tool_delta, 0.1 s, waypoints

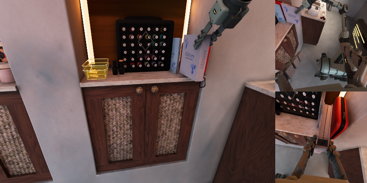R 254 33 551, -10 71 70, 99 0 15, 30. L -181 -113 234, 84 54 4, 32 -42 -85, 116. Camera 194, 0 39 92, 100 0 0

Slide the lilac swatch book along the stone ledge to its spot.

R502480502518501482470 L500500500
